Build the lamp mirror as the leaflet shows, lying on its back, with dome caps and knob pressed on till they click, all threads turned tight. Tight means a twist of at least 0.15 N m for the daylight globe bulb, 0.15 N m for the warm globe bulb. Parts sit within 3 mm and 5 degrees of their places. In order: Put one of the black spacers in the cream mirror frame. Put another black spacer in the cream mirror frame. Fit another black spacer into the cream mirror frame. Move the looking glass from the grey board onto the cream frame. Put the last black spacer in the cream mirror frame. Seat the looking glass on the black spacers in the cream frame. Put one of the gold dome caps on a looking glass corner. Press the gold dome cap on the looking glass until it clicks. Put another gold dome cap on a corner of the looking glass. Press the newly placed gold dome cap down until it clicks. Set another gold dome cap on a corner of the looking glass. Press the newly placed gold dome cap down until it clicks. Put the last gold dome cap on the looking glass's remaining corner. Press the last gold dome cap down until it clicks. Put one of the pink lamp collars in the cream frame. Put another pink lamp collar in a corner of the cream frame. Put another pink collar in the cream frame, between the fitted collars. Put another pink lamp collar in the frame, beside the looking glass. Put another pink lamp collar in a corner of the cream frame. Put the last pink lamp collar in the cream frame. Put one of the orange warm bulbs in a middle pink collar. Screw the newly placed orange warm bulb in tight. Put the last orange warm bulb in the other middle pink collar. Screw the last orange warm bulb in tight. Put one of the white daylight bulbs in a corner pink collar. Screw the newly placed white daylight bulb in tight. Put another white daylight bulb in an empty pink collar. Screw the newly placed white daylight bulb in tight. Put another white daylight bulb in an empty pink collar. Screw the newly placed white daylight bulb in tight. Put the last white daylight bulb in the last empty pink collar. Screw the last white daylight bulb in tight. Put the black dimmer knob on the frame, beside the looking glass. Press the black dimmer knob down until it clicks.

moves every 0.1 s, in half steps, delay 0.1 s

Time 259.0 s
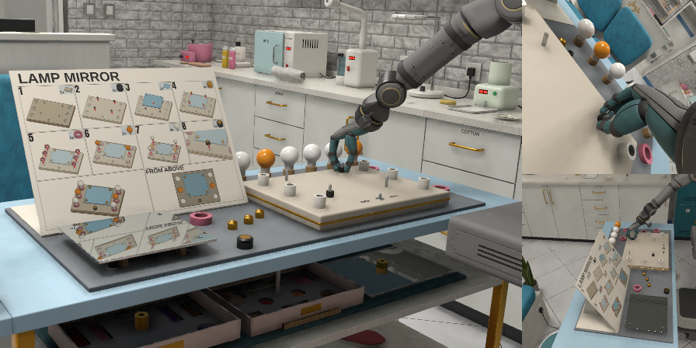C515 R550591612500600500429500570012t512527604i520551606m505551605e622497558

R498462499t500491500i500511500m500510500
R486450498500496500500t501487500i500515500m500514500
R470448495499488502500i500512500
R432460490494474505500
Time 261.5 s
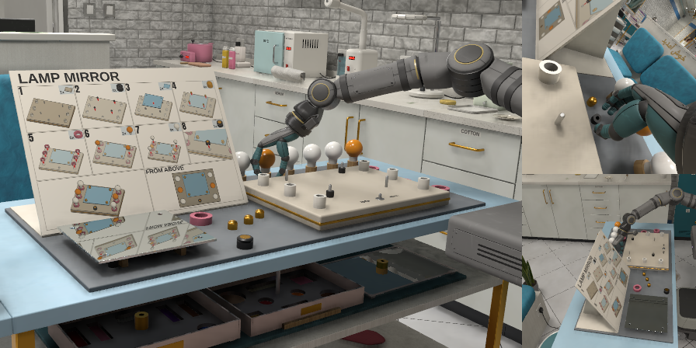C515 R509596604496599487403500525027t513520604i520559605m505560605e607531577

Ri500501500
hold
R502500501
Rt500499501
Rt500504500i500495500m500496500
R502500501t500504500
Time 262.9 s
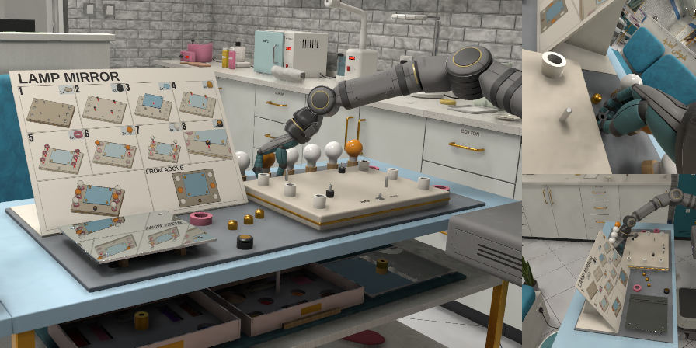C515 R509599603496599487403500525011t512526605i521550606m505549605e607532577

Rm500495500
Rm500495500
Rt501504499i499497499m500499499
Rt501509498i499495499m500499498
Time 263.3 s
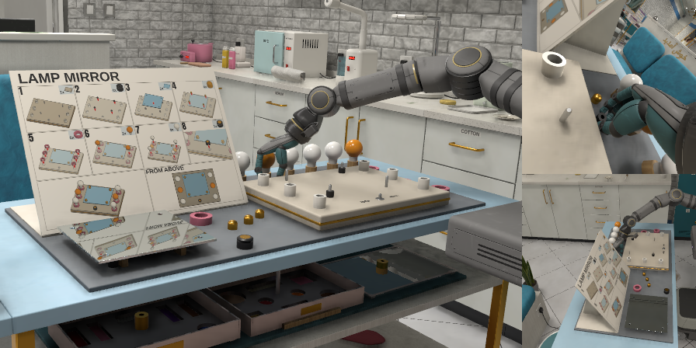C515 R509599603496599487403500525010t512525605i520550606m505545606e607532577

R501490502t501512496i499494498m500497497
R501472504t501508498i499495499m500499499
R507448498500506500500i499494498m500499500
R518426482500512500500
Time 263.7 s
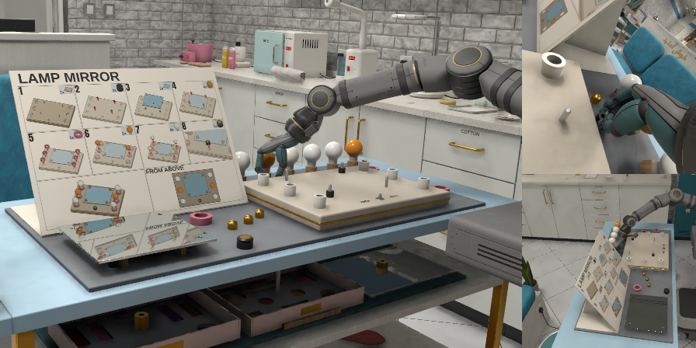C515 R509598604496599487403500525006t512529604i521550606m505544604e607531577

R530414461500522500500
R542414442500530500500e545380455
R546430434498534499500t502508498i498493498
R543454438498532499500t502509498
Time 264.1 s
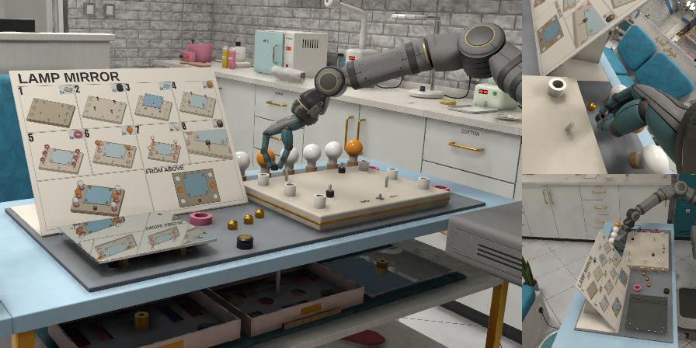C515 R512586599495599487406500534006t512528604i521550606m505544604e611518574

R533482451498526499500t502510497i498492497m500498499
R522508469
R513520485t502510497i498490496m500497499
Rt502507498i499492497m500499500
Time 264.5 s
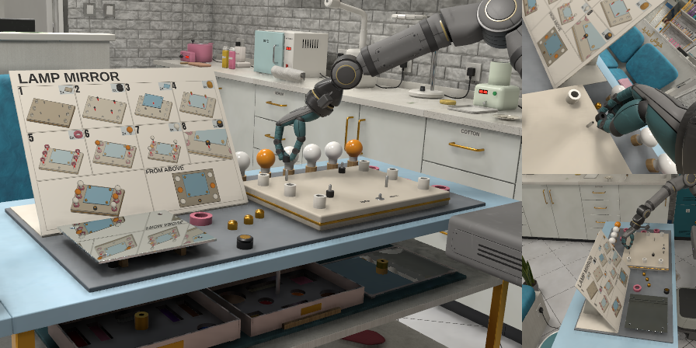C515 R518581590493599488413500549005t512529604i520550606m505543604e615505565

hold
hold
Ri498493498
R499498502500502500500
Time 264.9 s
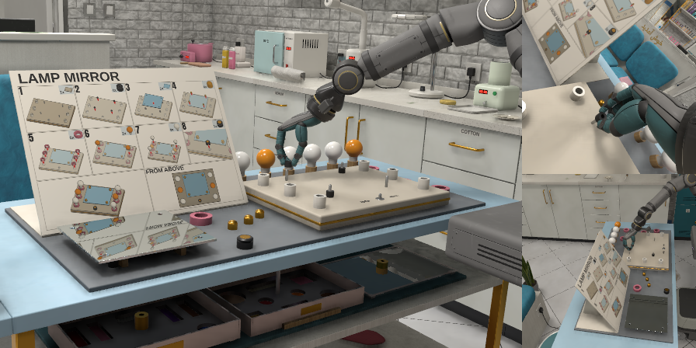C515 R518583589493599488413500549006t512528604i521549605m505543604e614505564

hold
hold
hold
R500500500
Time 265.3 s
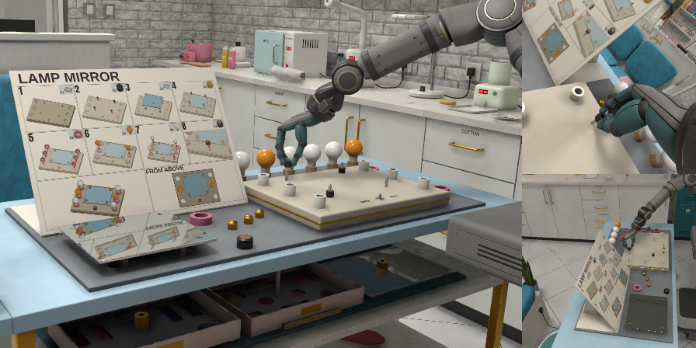C515 R518583590493599488413500550006t512528604i521549606m505543604e614505564

R500502500i498492497m500500501
R498506501500498500500
R498510501
R498512501
R499514502
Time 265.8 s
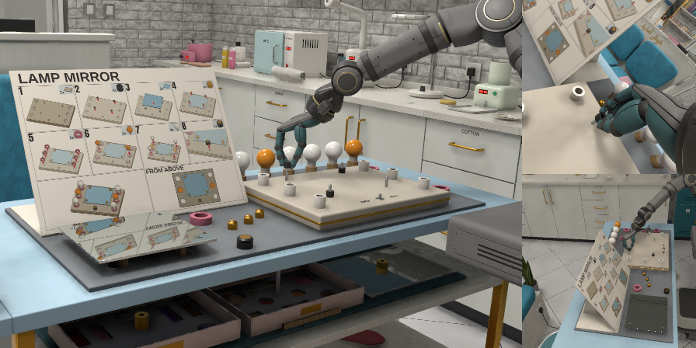C515 R518584590493599488413500549006t512528604i521549606m505544605e614505564

R502514501
R502514501
R502516501
R502516501
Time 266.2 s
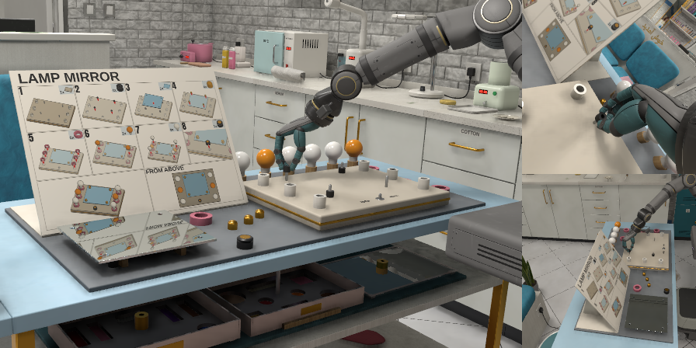C515 R518586590493599488413500549006t512528604i521549606m505543605e613506565

R502516501
R500514500
R500514500
R500514500t503508498m500500499
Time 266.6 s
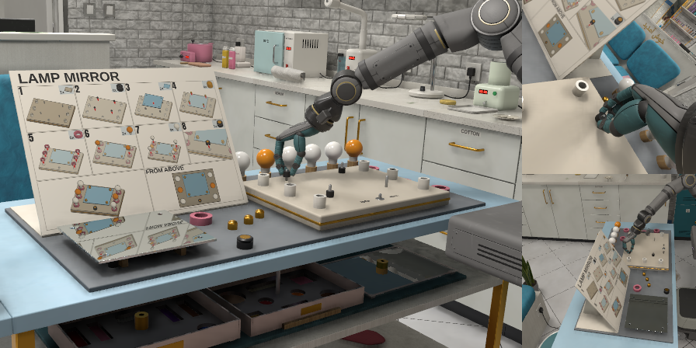C515 R518589590493599488413500549006t512528604i521549606m505544605e612507565

R502512501
hold
hold
hold
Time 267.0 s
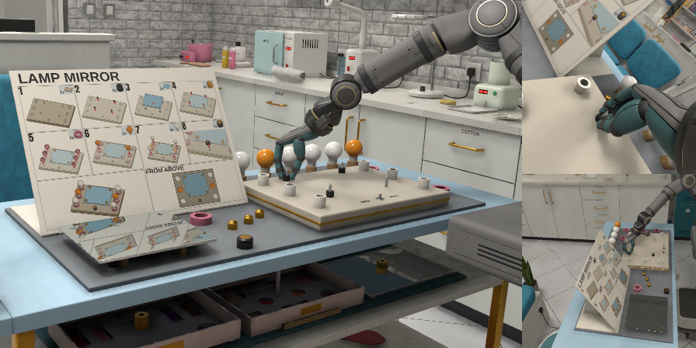C515 R518591590493599488413500549006t512528604i521549606m505544604e611507565

R499498502t502505499i499495498
Rt500501500i500499500
R499496502t500499500i500501500m500501500
R502496501t500499500i500502500m500502500
R502494501t500498500i500502500m500503500
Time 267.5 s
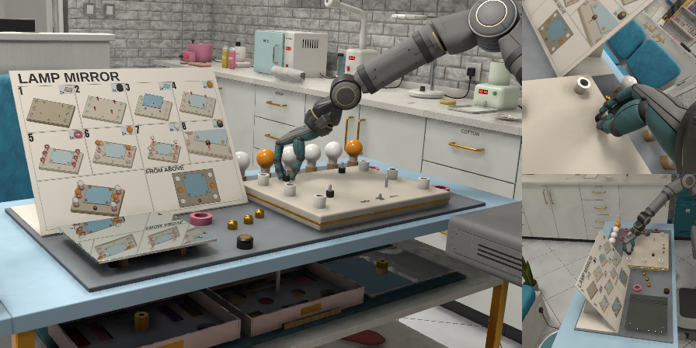C515 R518591590493599488413500549008t512527605i521550606m505544604e611507565

R502490501t500498500i500503500m500503500
R502480501t500494500i500506500m500510501
R502468501t501493500i499508500m500512501
R507452498504500501500t501495500i499506500m500511501
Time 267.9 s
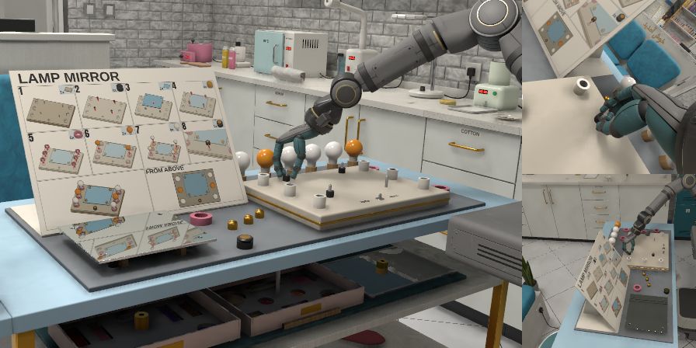C515 R518590590493599488413500549015t512524605i521554606m505548605e612507565

R516436494507502504500m500506500
R540426485515502506500
R566422476522502511500
R582428468526502512500
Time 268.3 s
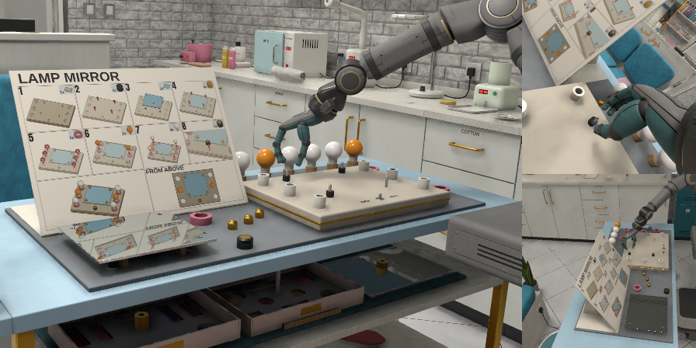C515 R520581589491599491413497550027t513519605i520559606m505559605e615502561

R585438467527502514500
R573452472524502511500
R556466479518500510500
R533480489511500505500
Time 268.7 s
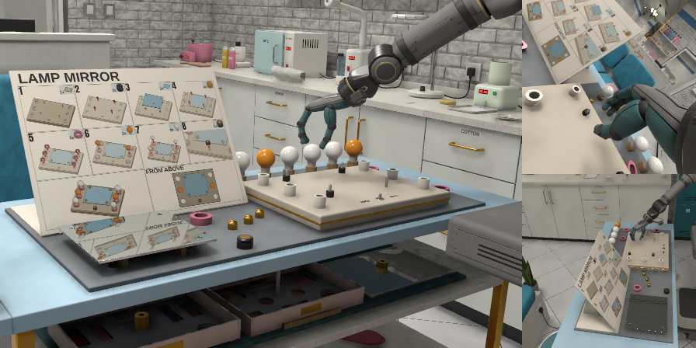C515 R532570584484599506415483549028t513519605i520560606m505559605e625489544

R516490496
hold
R502500501
hold
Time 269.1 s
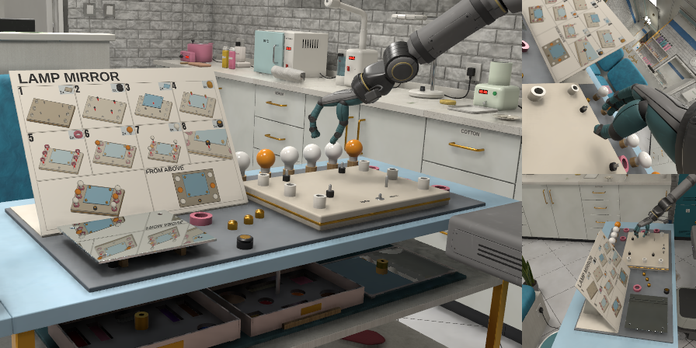C515 R536568583482598510415479548028t513519605i520560606m505559605e628486537

hold
hold
B499502500
B497507500
B494515500
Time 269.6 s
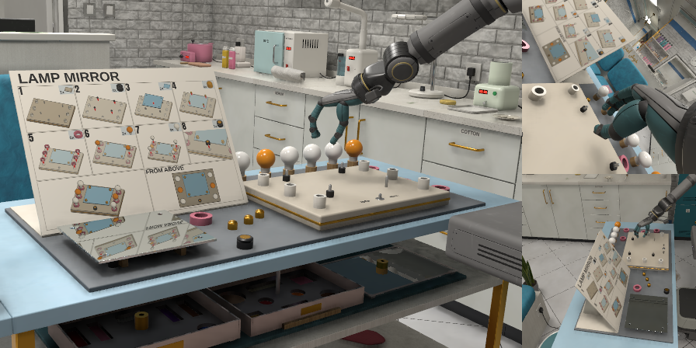C515 R536568583482598510415479548028t513519605i520560606m505559605e628486537

B490525499
B486534499
B483541499
B480548499
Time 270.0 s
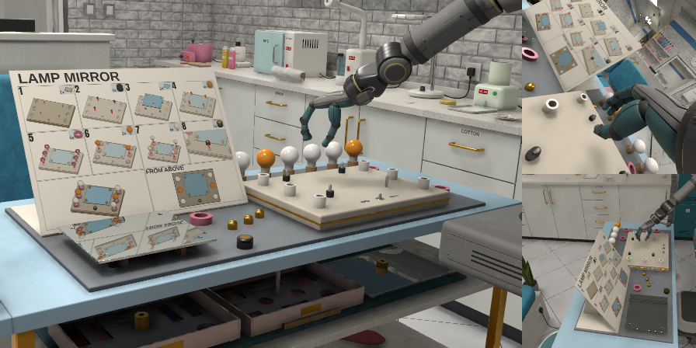C515 R530568573482598510415479549028t513519605i520560606m505559605e622486529

B478554499
B476560499
B474564499
B472568498
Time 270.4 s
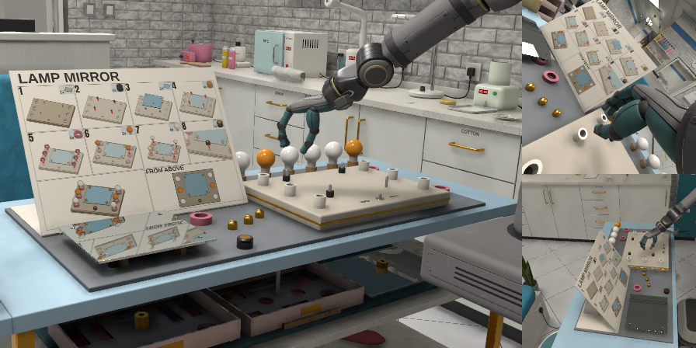C515 R517568554482598510415479549028t513519605i520560606m505559605e610486510

B471570498
B471571498
B471570499
B471569499
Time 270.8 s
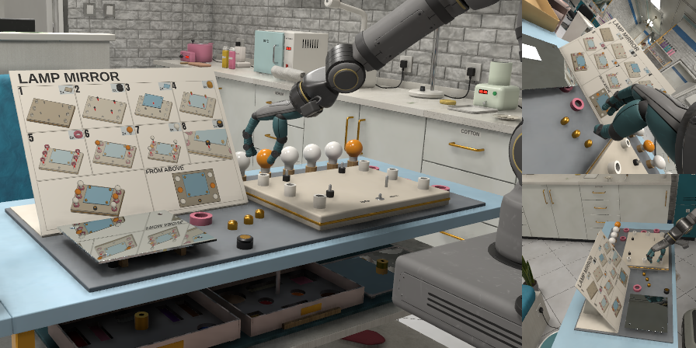C515 R501568529482598511416479549028t513519605i520560606m505559605e594486486

B472567499
B474564498
B476559498
B478553499
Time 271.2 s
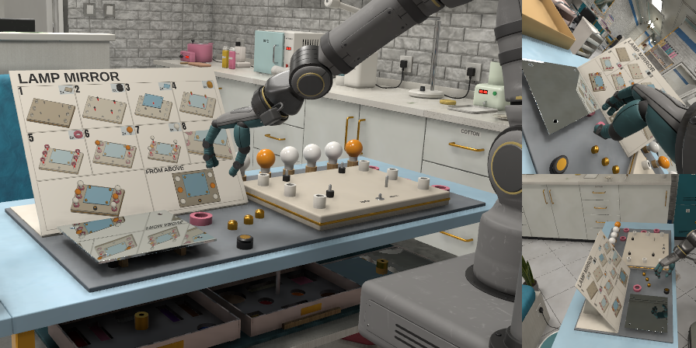C515 R485568505482598511416479549028t513519605i520560606m505559605e578486461

B481547499
B484540499
B487532499
B490523500
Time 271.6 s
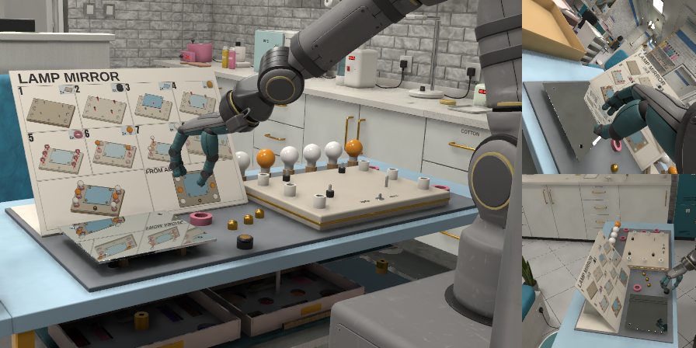C515 R474568489482598511416479550028t513519605i520560606m505559605e566486444

B494514500
hold
hold
hold
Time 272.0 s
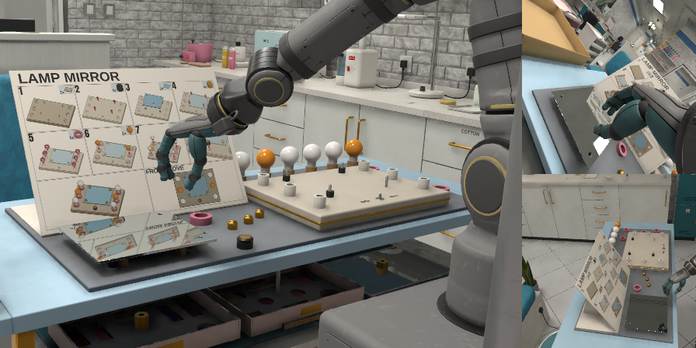C515 R472568485482598511416479550028t513519605i520560606m505559605e562486438

hold
hold
Rt500499500i500502500m500499500
Rt500493501i499510501m499492495
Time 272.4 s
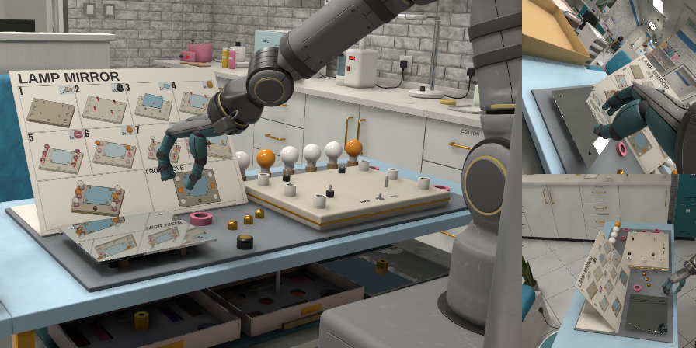C515 R472568485482598511416479550028t513519605i520560606m505559605e562486438

Rt500482501i497520501m499482481
Rt500475499i496525498m500481468
Rt500477498i495520497m501488467
Ri495511497m501495477
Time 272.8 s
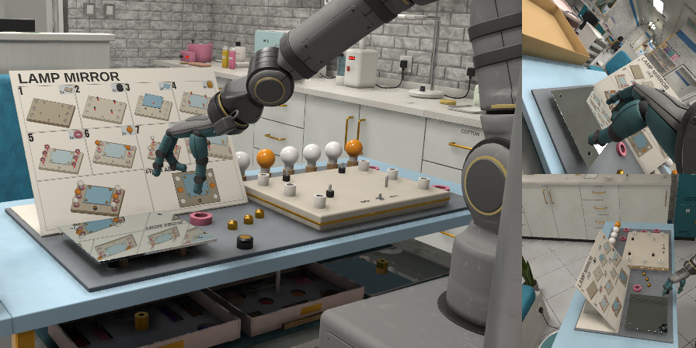C515 R472568485482598511416479550048t513500605i517582606m504539580e562486438

Rm500498491
Rm500499495
Rt500502500
R503506497498496506500t500510501i500494501
